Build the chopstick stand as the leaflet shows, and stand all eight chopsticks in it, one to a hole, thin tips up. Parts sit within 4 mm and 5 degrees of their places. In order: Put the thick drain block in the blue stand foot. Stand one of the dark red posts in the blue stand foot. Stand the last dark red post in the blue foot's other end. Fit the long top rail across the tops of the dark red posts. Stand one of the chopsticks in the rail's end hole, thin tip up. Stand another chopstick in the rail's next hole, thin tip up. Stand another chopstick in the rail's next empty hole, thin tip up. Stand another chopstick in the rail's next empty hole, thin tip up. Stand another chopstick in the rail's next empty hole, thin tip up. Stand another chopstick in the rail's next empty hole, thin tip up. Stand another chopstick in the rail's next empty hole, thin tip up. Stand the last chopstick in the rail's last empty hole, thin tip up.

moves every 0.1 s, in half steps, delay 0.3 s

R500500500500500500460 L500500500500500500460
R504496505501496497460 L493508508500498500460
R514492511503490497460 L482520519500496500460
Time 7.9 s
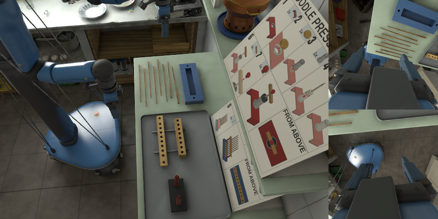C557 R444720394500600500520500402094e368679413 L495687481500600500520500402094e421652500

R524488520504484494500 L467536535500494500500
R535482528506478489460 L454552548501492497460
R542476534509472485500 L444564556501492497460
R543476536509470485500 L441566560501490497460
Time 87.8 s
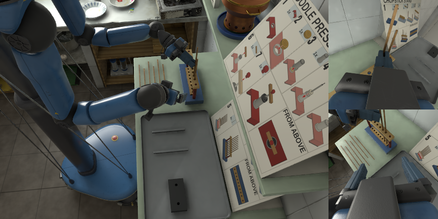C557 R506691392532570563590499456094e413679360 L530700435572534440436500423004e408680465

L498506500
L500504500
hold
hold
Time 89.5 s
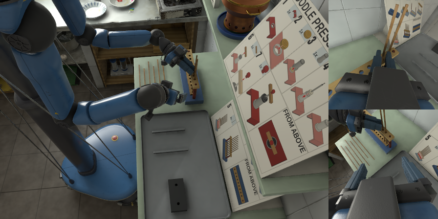C557 R506691392532570563590499456094e413679360 L530709435572534440436499423014e409679465

L480498515502500500503
L462496527506502503500
L454502524513508510500
L457508519520514517500
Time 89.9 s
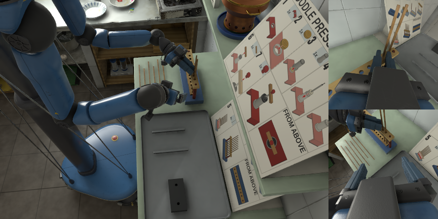C557 R506691392532570563590499456094e413679360 L530709435572534440436499423014e409679465

L464512513523516521500
L468514510525516521500
L469514508527516522500
L469512508527516522500
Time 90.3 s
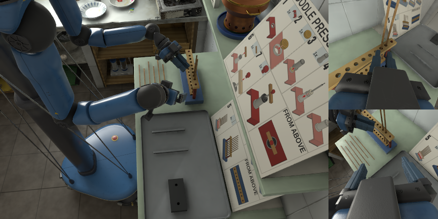C557 R506690392532570563590499456094e413679360 L521710440566545440432502427017e403680465

L467512508525516521500
L467512508525516521500
L466510510526516520500
L468510510526514520500
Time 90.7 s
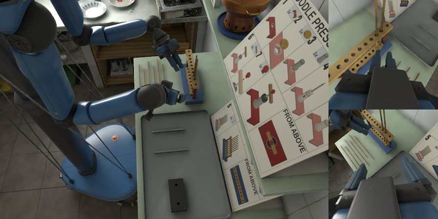C557 R506691392532570563590499456094e413679360 L515713442552564443424504435017e406680465

L470514512528514520500
L474516513528516518500
L478518515528516516500
L479520519530516516500
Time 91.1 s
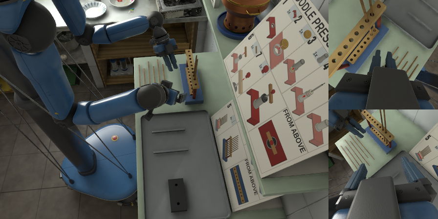C557 R506691392532570563590499456094e413679360 L506716444532583454416503446017e409679465

L483522522530516514500
L487524522531516510500
L489524523533516510500
L491524523533516510500
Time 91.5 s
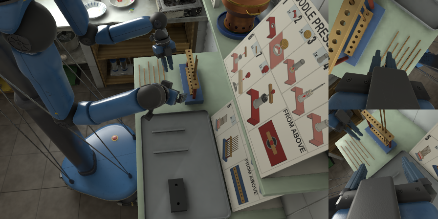C557 R506691392532570563590499456094e413679360 L501720448516594471410502457017e413679464

L491522523531516508500
L491524525531514508500
L491524525531514510500
L491522523531516510500
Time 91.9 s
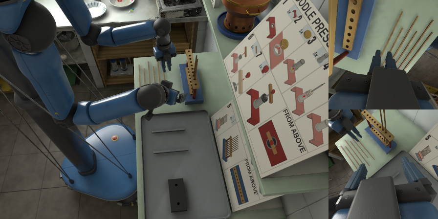C557 R506691392532570563590499455094e413679360 L499724452507599491405504468017e416678463

L493520523531516508500
L493518521529514508500
L494512515521510507500
L495508509514506504500
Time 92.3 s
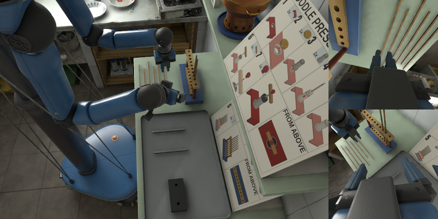C557 R506691392532570563590499455094e413679360 L497730459499599517402502482017e418678461

L497504504
hold
hold
L502508488
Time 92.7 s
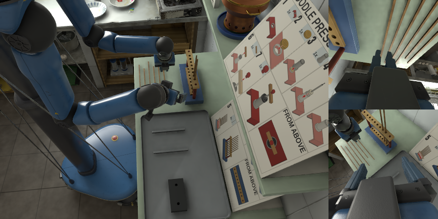C557 R506691392532570563590499456094e413679360 L496733462497594533401500490017e419678459

L502516472
L504526454
L507532444
L505534448
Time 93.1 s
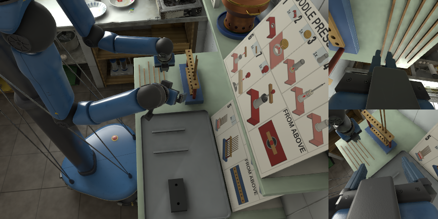C557 R506691392532570563590499456094e413679360 L496734461497594534400500490017e420677459

L503532458
L501528476
L501522492
L500512498
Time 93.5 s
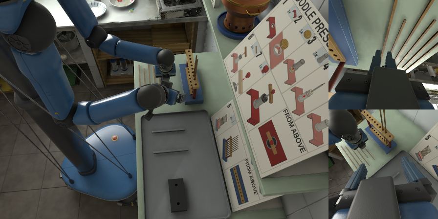C557 R506691392532570563590499455094e413679360 L497741451497594534400500490017e423676456

L500504500
hold
L498500500500500500483
hold
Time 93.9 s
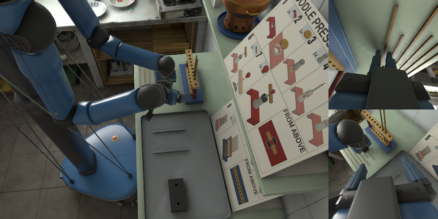C557 R506691392532570563590499456094e413679360 L497746447497594534400500490017e425675454

hold
hold
hold
hold
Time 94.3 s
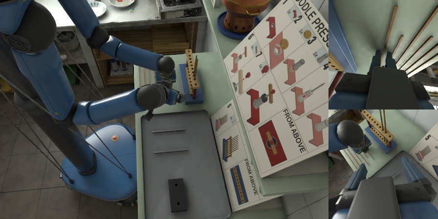C557 R506691392532570563590499456094e413679360 L497746447497594534400500490013e425676454

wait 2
L500482500
L502466500498498500500
L502458498488494496500
L503454494481490493500
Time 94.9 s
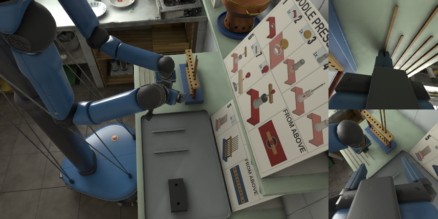C557 R506691392532570563590499456094e413679360 L497746447497594534400500490004e425676454

L505456495475488493500
L507460493471486492500
L507462491469484492500
L507460491469484492500
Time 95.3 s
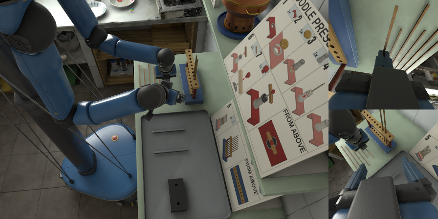C557 R506691392532570564590499456094e413679360 L497737447498596526401502486004e423676456

L509460491469484490500
L507460493469484490500
L507460493469486490500
L509458491467486490500
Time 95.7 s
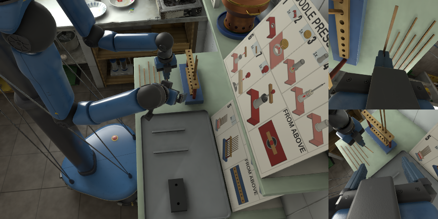C557 R506691392532570563590499456094e413679360 L499729445503600503403504474004e419677459

L509456491467484490500
L511456493469484490500
L515454494471486488500
L519452494472486484500
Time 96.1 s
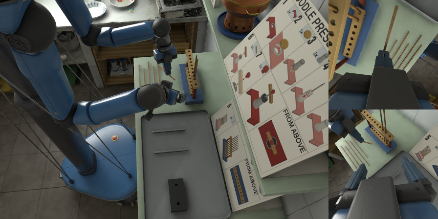C557 R506691392532570564590499456094e413679360 L501721443511598483407504464004e416678462

L523450495472484482500
L525448495472484482500
L527446495472484480500
L529446498475484479500
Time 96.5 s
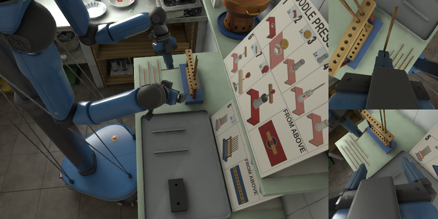C557 R506691392532570563590499456094e413679360 L504709442524588460413502451004e413679464

L529444498475486479500
L529444498475486479500
L528444500475484479500
L526444499475484479500
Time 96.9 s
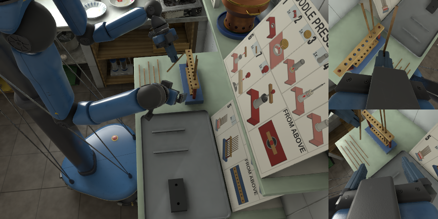C557 R506691392532570563590499456094e413679360 L510697441542574448420503440004e410679465

L526444499475484479500
L528446500474484480500
L534452500478488483500
L540464499484490486500
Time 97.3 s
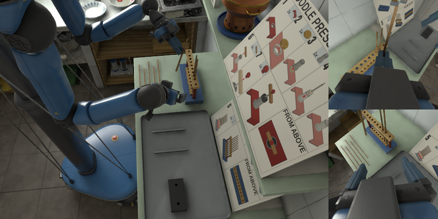C557 R506691392532570563590499456094e413679360 L516685441559555441428503431004e407680465

L545482498491494491500
L541500495
L525512497
L508516499
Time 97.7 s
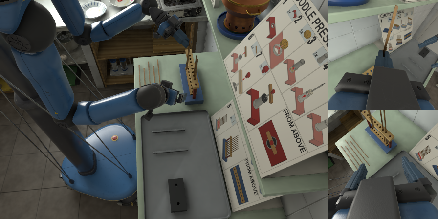C557 R506690392532570563590499456094e413679360 L523675441570538440435500424004e407680465

L500512500
L498510500
hold
hold
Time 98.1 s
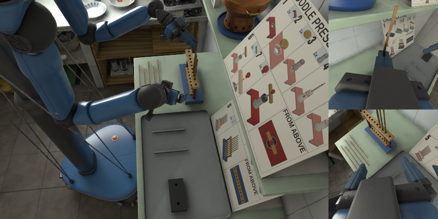C557 R506691392532570563590499456094e413679360 L530676440572534440436500423004e411679466

hold
L500502500
L500504500
L498504500
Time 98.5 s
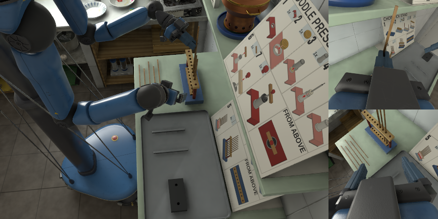C557 R506691392532570563590499456094e413679360 L530677440572534440436500423004e411679466

L498504500
L500506500
L500508500
hold
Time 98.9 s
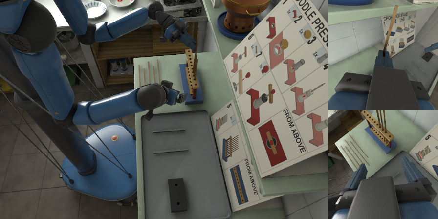C557 R506691392532570563590499456094e413679360 L530678440572534440436500423004e411679466

hold
hold
L500516500
L500536500
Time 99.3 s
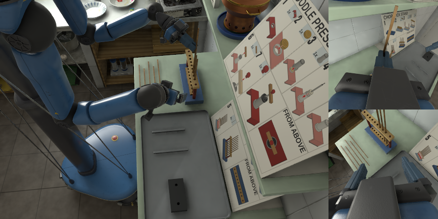C557 R506691392532570563590499456094e413679360 L530679440572534440436500423004e410679465

L498550500
L498558500
L500560500
L500558502
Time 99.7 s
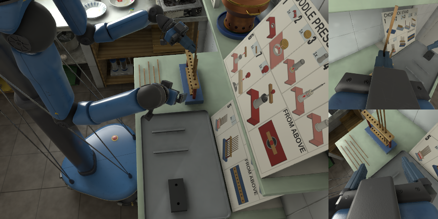C557 R506691392532570563590499456094e413679360 L530683440572534440436500423004e410679465

L498548502
L498536500
L500520500
L500510500
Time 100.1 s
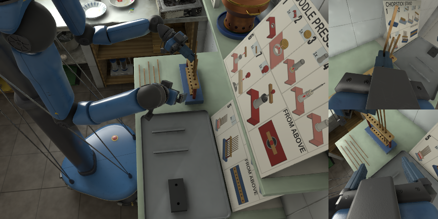C557 R506691392532570563590499456094e413679360 L530696440572534440436500423004e408680465

L500508500
L500508500
hold
hold
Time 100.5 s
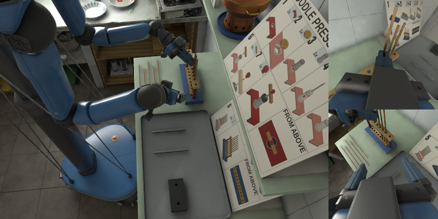C557 R506691392532570563590499456094e413679360 L530702440572534440436500423004e408680465

hold
hold
hold
hold
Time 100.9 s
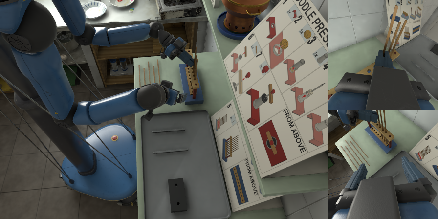C557 R506691392532570563590499456094e413679360 L530703440572534440436500423004e408680465

hold
L500512500
L500526500
L500528500
L498524500500500500510
L498514500
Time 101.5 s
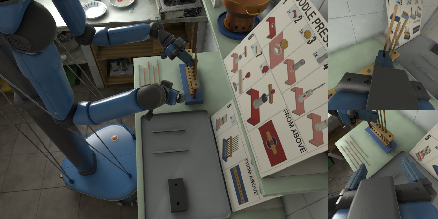C557 R506691392532570563590499456094e413679360 L530704440572534440436500423004e408680465

L500504500
hold
hold
hold
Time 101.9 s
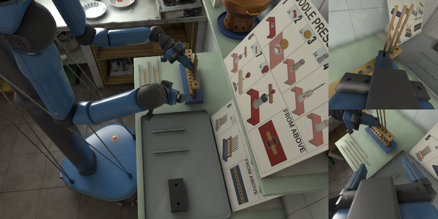C557 R506691392532570563590499456094e413679360 L530709440572534440436500423004e408680465

hold
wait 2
L480498515502502500503
L462498527504502503500
L456502528513508510500
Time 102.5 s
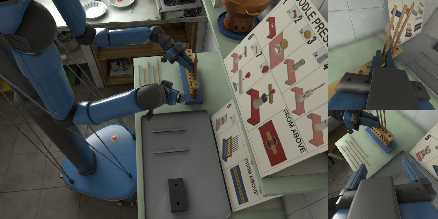C557 R506691392532570563590499456094e413679360 L530709440572534440436500423014e408679465

L457508523520514517500
L462512515525514522500
L468514512527514522500
L470514510525516521500
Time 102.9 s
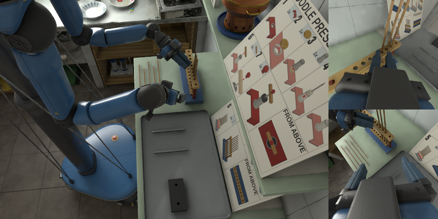C557 R506691392532570563590499456094e413679360 L523709444569540440434502425017e404680465

L468512512525516521500
L466512514525516521500
L466512514525516521500
L466512512525516521500
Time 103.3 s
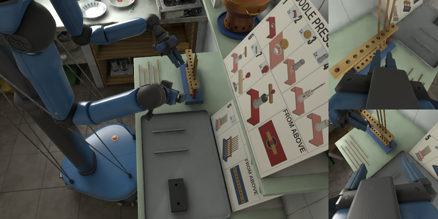C557 R506691392532570563590499456094e413679360 L515712448554561442425504434017e405680465

L468512514525516521500
L468514516528516520500
L470514516528516518500
L473516519530516516500
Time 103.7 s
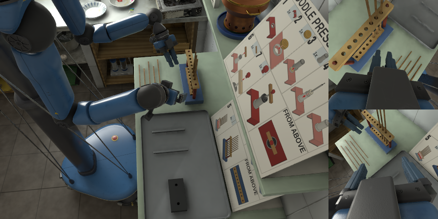C557 R506691392532570563590499456094e413679360 L508715451536579451417503444017e408679466

L475520521530514514500
L477522523531514512500
L479524525531516512500
L479524525531516510500
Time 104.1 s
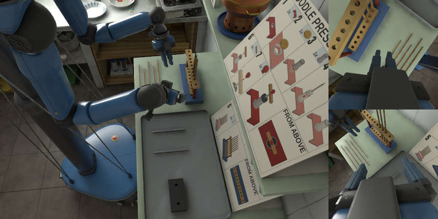C557 R506691392532570563590499456094e413679360 L501718455519592466411502455017e412679465

L480524526531516510500
L480524528533516510500
L482524528533516508500
L480524526531516508500
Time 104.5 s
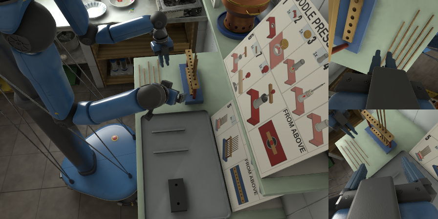C557 R506691392532570563590499456094e413679360 L496724460508599487406504466017e412679464

L480522526531514510500
L482520526531514510500
L485518522527514508500
L488514517520510505500
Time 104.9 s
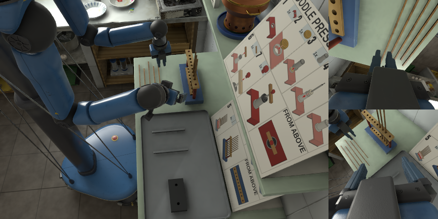C557 R506691392532570563590499456094e413679360 L492729466501599511402503479017e412679463

L492508511514506504500
L495504505
hold
L500500500500500500500
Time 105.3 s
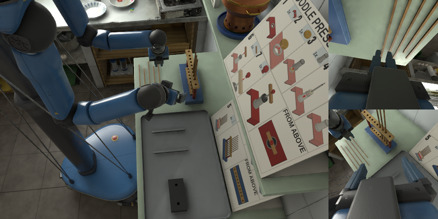C557 R506691392532570563590499456094e413679360 L489733471497595531401501489017e411679462

hold
L500500498
L500508488
L502516472
L506524456
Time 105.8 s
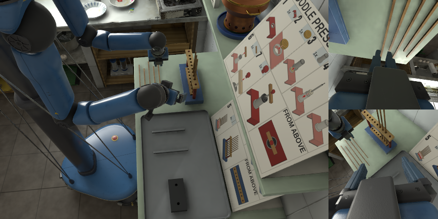C557 R506691392532570563590499456094e413679360 L488734472497594534400500490017e411679462

L507532444
L505534448
L503534458
L501528476
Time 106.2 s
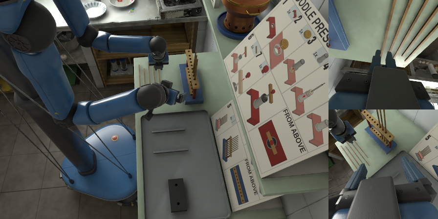C557 R506691392532570563590499456094e413679360 L489737466497594534400500490017e412679461

L501522492
L500512500
hold
L500500500
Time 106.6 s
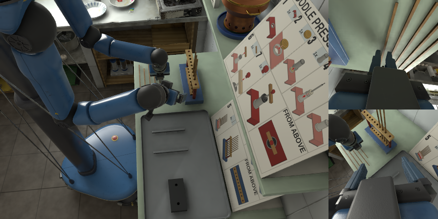C557 R506691392532570563590499455094e413679360 L490744457497594534400500490017e415678459

L498500500500500500483
hold
hold
hold
hold
